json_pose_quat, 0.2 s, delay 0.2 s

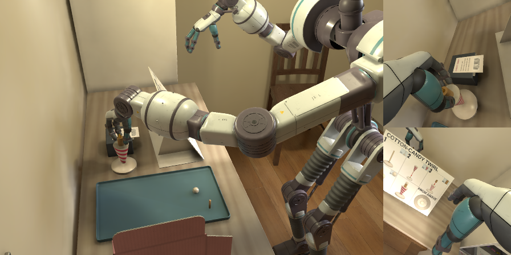R 389 -568 1105, 0 0 -100, 100 0 0, 119, tips 21 -14 152, 30 130 154, 6 130 155. L 853 -206 928, 0 0 -100, -50 87 0, 33, tips 22 -31 153, 34 -84 154, 9 -84 155. Base. Camera 915 956 1759, -24 -79 -57, -96 29 0
{"right": {"position": [0.389, -0.568, 1.105], "rotation": [0.000, 0.707, 0.707, 0.000], "gripper": 0.119, "thumb": [0.021, -0.014, 0.152], "index": [0.030, 0.130, 0.154], "middle": [0.006, 0.130, 0.155]}, "left": {"position": [0.853, -0.206, 0.928], "rotation": [0.002, -0.257, 0.966, 0.000], "gripper": 0.033, "thumb": [0.022, -0.031, 0.153], "index": [0.034, -0.084, 0.154], "middle": [0.009, -0.084, 0.155]}, "base": [0.000, 0.000, 0.000]}

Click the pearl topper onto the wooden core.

{"left": {"position": [0.851, -0.201, 0.978], "rotation": [0.002, -0.258, 0.966, 0.001], "gripper": 0.032, "thumb": [0.021, -0.032, 0.153]}}
